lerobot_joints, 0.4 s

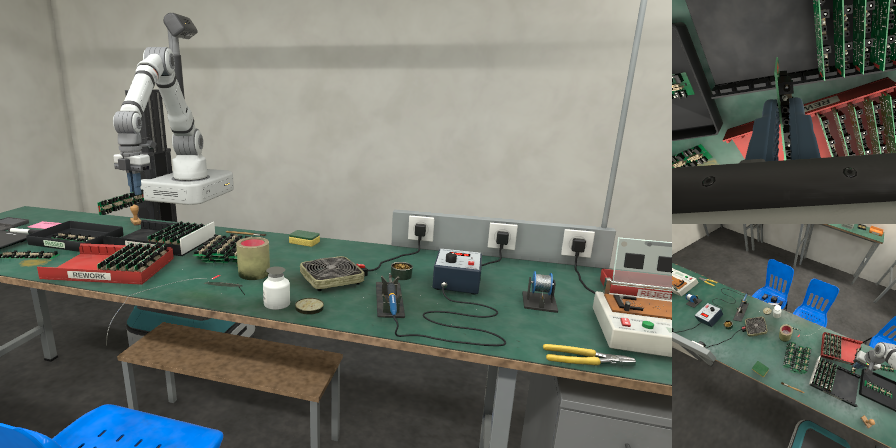R joints 73 30 97 0 52 20, 219 -527 196, 0 -1 -100, 100 -5 0, 8. Torso joints 466. Base. Camera 1356 -1791 569, -31 90 -30, 95 32 0
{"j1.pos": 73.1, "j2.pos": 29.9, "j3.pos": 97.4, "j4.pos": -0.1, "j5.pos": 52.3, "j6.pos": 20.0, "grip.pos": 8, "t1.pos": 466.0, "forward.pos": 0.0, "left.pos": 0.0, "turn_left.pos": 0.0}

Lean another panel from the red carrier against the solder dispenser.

{"j1.pos": 73.1, "j2.pos": 29.9, "j3.pos": 97.5, "j4.pos": -0.1, "j5.pos": 52.3, "j6.pos": 20.0, "grip.pos": 0, "t1.pos": 466.0, "forward.pos": 39.7, "left.pos": 0.0, "turn_left.pos": 0.0}
